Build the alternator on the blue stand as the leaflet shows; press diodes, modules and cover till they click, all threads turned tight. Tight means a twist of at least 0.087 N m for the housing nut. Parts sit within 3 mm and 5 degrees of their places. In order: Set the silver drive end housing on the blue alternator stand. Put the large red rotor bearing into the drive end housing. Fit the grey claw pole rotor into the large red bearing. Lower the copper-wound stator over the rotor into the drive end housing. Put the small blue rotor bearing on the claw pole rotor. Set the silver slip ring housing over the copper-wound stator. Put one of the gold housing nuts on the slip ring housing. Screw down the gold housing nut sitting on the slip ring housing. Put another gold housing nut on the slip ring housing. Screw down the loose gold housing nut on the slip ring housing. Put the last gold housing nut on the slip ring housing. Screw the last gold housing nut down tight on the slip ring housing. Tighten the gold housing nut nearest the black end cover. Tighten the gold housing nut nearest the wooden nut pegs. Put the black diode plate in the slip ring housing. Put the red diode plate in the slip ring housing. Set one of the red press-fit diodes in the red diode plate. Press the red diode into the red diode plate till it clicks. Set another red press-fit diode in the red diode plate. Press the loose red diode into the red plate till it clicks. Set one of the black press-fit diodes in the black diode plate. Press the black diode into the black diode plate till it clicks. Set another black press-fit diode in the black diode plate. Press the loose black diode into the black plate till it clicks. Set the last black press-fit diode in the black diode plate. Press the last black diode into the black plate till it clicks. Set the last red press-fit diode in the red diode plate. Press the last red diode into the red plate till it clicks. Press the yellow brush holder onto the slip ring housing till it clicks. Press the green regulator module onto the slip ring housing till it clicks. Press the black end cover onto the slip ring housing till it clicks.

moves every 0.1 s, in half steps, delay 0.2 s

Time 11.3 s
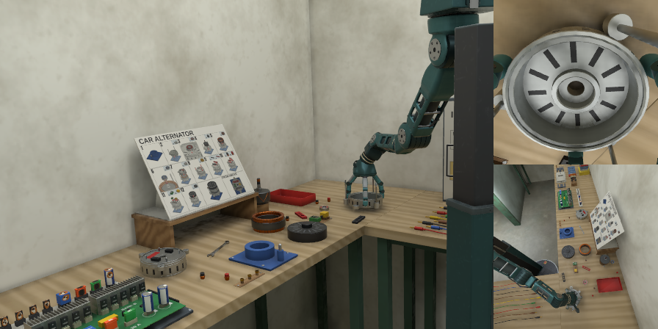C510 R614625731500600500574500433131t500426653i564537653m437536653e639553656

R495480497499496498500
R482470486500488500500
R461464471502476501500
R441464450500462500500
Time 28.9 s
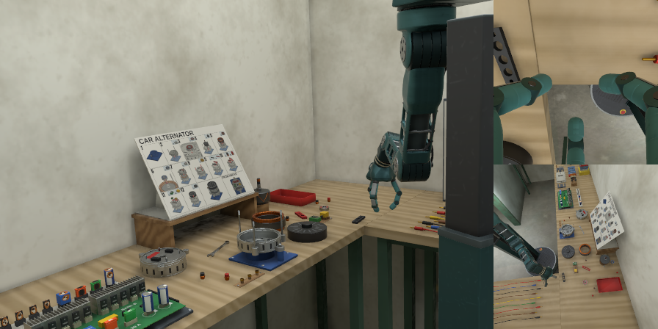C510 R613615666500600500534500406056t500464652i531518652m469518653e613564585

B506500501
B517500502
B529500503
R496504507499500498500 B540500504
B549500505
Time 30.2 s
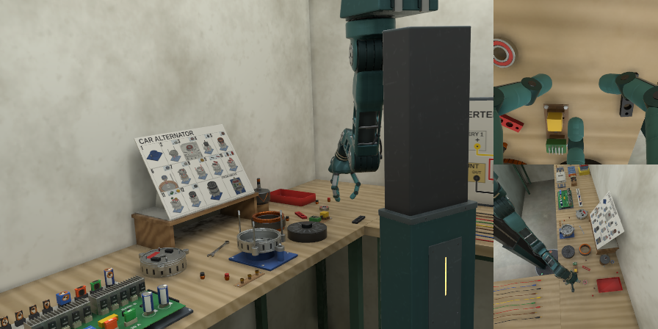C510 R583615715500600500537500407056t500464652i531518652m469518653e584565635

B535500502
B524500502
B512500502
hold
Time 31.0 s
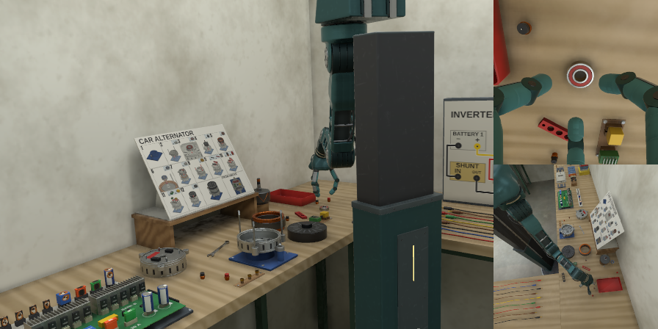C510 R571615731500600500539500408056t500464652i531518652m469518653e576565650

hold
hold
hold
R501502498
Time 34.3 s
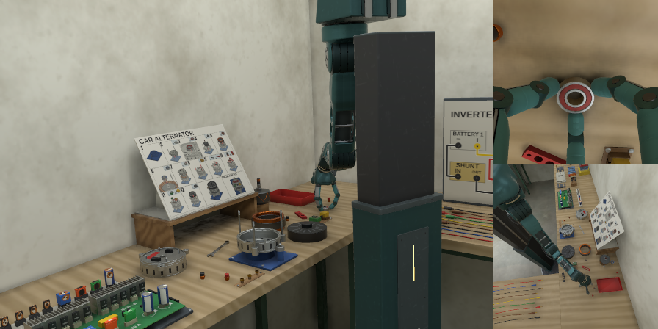C510 R572630730500600500539500408037t500473652i523513652m477513653e576565649

R498492499m519489491
R495478497
R482466486500494500500
R459460472500486500500
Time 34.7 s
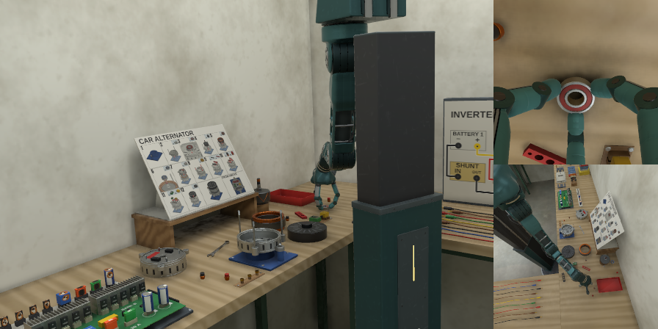C510 R571628730500600500539500408034t500474652i523513652m479512652e576565648

R438458455500478500500t500517493i479488489m521488489
R424460440500472500500t500519491i477486487m523486487
R416464427498470501500t500521490i474485485m525485485
R415466424498470501500
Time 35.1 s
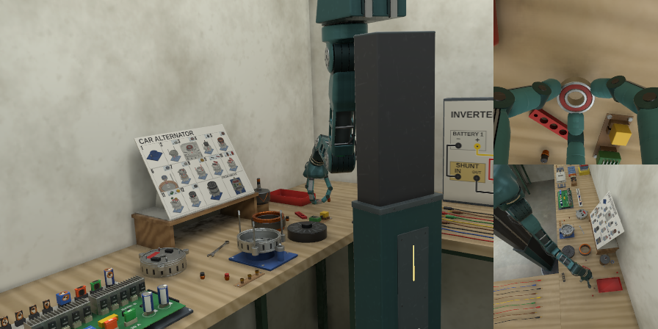C510 R559619721501600501552500415034t500474652i522513652m479512652e573568640

R418470421499468502500i475485486
R422474418499468502500
R424474413500468500500
R428476410500468500500
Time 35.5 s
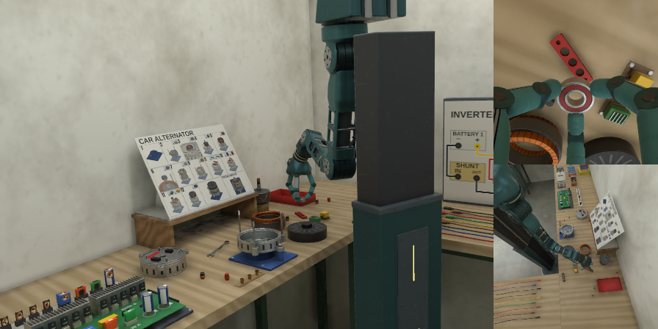C510 R542613704500600500571500429034t500475652i522513651m479512652e571571629

R431478407498468501500
R434480404498466501500
R440480400499466502500
R444482399499466502500
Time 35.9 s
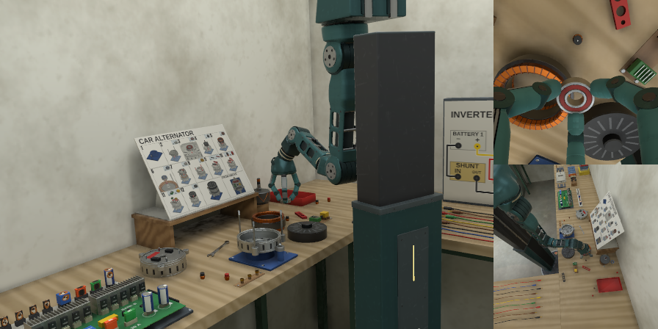C510 R527608683501600501586500449034t500475652i522513651m479512652e572572619

R447484396498466501500
R450486393498466501500
R454488392498466501500
R459490389498464501500
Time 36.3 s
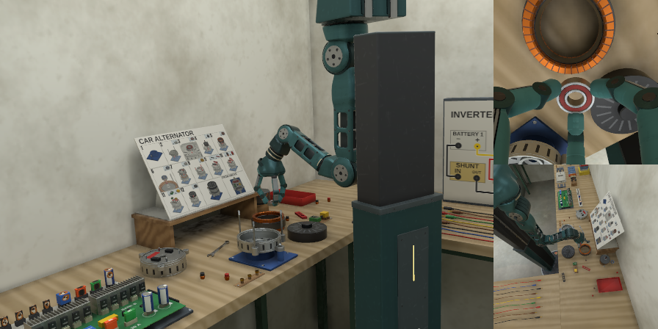C510 R515604660500600501596500473034t500475652i522513651m479512652e577572614

R463494388498464501500
R467496387496464501500
R471502386496462501500
R477510384498460501500
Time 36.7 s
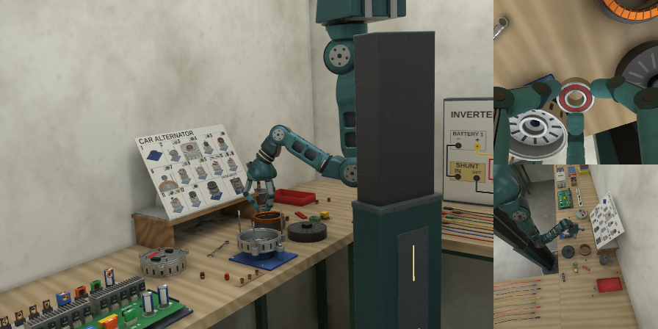C510 R507602636500600501600500499034t500475652i522513651m479512652e581571613

R483522391498462501500
R486536402498466501500
R491546428498476501500
R496546462498486501500
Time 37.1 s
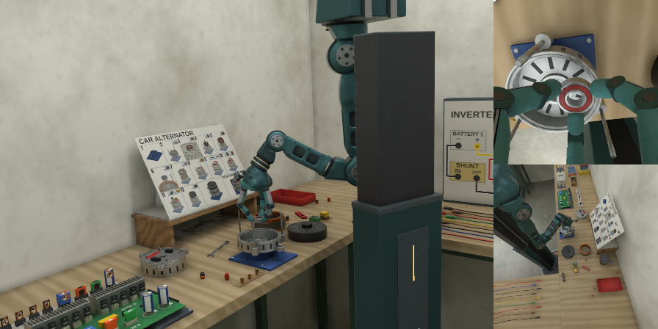C510 R504607613500600501596499527034t500475652i522513651m479512652e582571615

R498534486
hold
Rt500518492i478486488m522486488
Rt500514494i483489491m518489491
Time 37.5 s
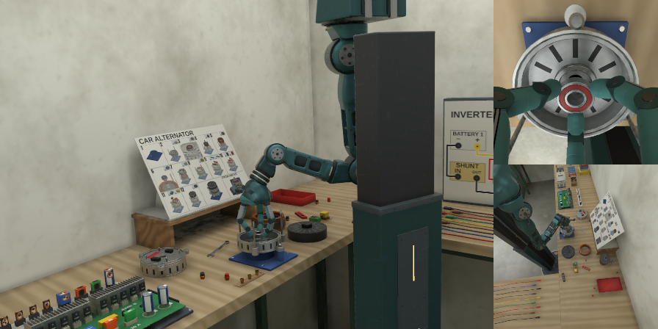C510 R503613607500600501594500533034t500475652i522513651m479512652e584571616

Ri483489491m518489491
R500506500i483489491m518489491
R500516500i483489491m518489491
R502520499502500499500i483489492m518489491
R502516499i483489491m518489491
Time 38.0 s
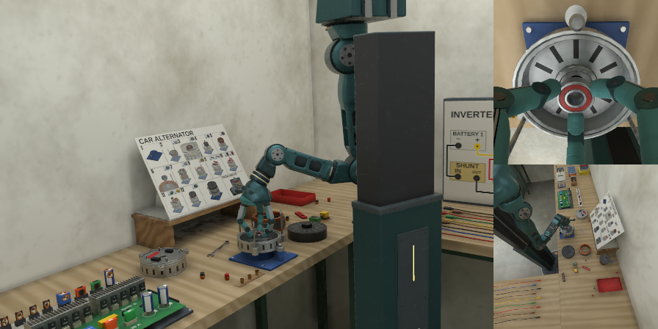C510 R503614607500600500594500533034t500474652i522513652m479512652e584571616

R500512500i483489491m517489491
R500510500i483488491m517489491
R500508500i483488491m517489491
Rt500516494i482488491m519488491
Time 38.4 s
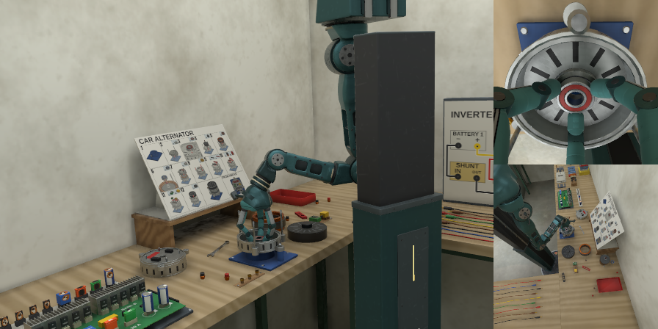C510 R503618607500600501594499533034t500474652i522513652m479512652e585571616

Rt500518492i479486489m521487489
Rt500520491i477485487m523486487
Rt500521490i476484486m524485486
Rt500511496i487492494m513492494
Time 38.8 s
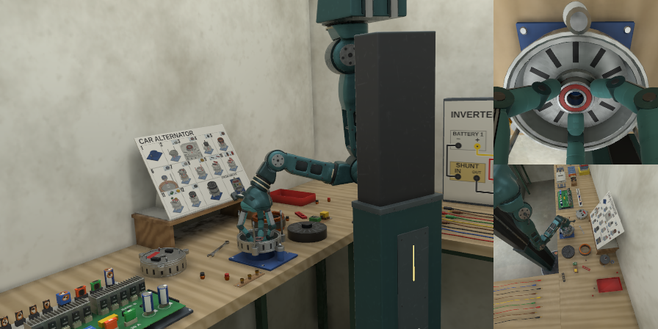C510 R503618607500600501594499533034t500474652i522513651m479512651e585571616

R500500500t500499500i500500501m500500501
Ri501500500m499500500
Rt500498500i501501500m499501500
Rt500498500i501501500m498501500
Rt500498500i502501500m498501500
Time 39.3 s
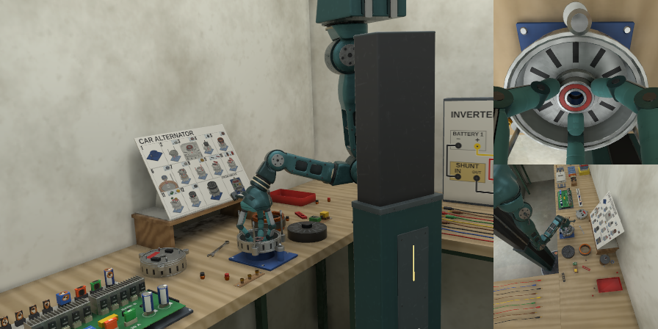C510 R503618607500600501594499533038t500472652i524514652m478513652e585571616

R500494500t500498500i503502500m497502500
R500484500
R500470500t500499500m497502500
R500456500t500499500
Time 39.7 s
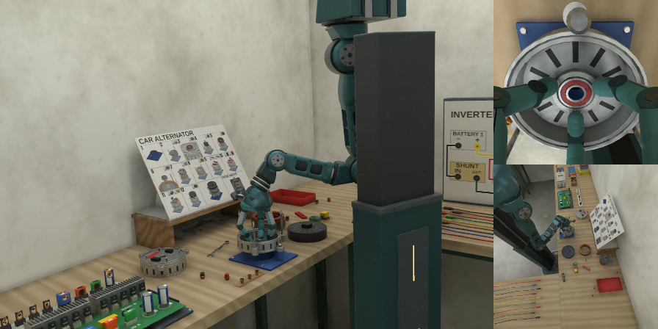C510 R503617607500600501594499533042t500470652i526515652m476514652e585571616

R501450502t500499500i501501500m498501500
R498454501t500499500
R498468501t500499500
R500486500m499501500
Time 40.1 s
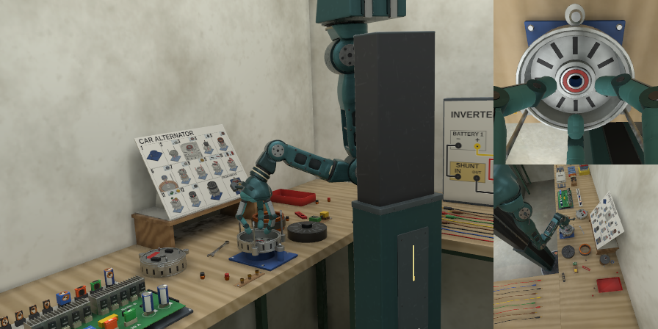C510 R503608607500600501594500533046t500469652i527516652m473515652e582571616

hold
hold
R500476500t500496500i503502500m497502500
R500452508t500491500i508505500m492505500
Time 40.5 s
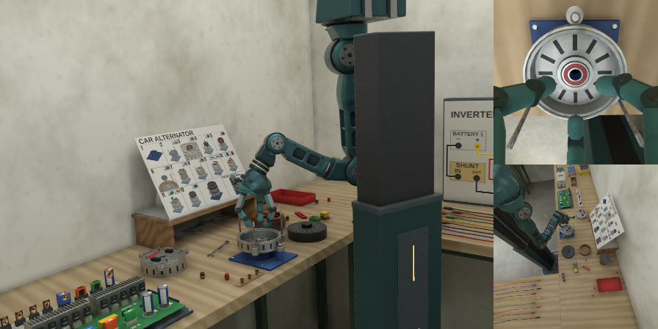C510 R503605607500600501594499533048t500468652i528516652m472516652e581571616

R499446544t500486500i512507500m488507500
R502452582t500483500i515509500m485509500
R502456607500506500500t500482500i516509500m484509500
R504458615500514500500t500484500i515509500m485508500
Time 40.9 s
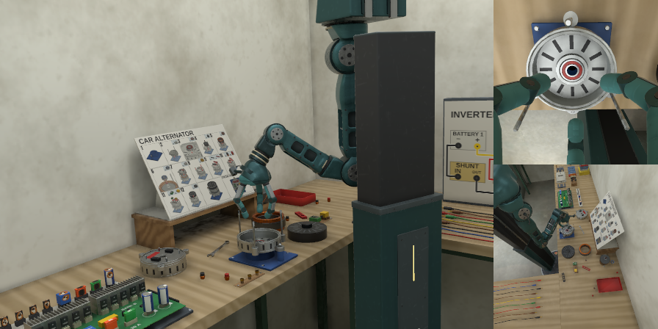C510 R503596614500600501594500533068t500457652i536521652m464521652e576572615

R503460617500522500500
R503462617501526498500m495503500
R503464617501530498500i502501500
R503464617500532500500
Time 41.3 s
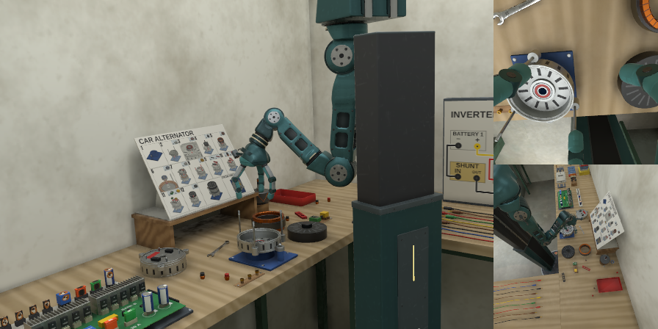C510 R504586639500600500598500521104t500440652i552530652m448530652e565571621

R503466617500532500500
R503468619502530499500
R503468619502526499500
R503470617502522499500
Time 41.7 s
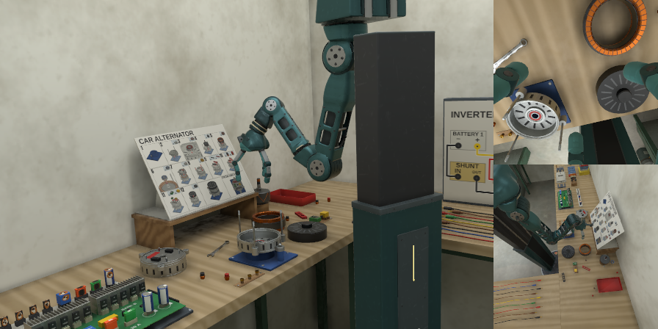C510 R505579664500600500600500498106t500439652i553531652m447530652e555567634

R503472619502518499500
R503474619500512500500
R503478619500508500500
R502482622
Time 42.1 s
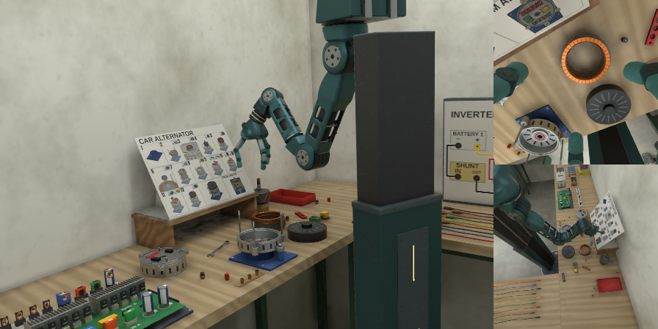C510 R505572690500600500598500483106t500439652i553531652m447530652e550560652

R502488622502498501500
R503500619502494501500
R503526609502490501500
R502554593502490499500
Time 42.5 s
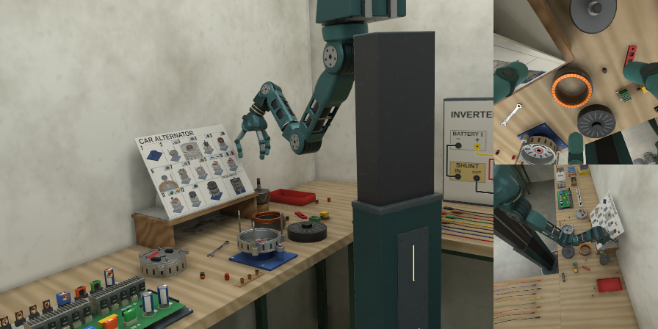C510 R506569717500600499598500482106t500439652i553531652m447530652e548548668

R500582554502492499500
R499596519
R498584499
R498554494502500501500
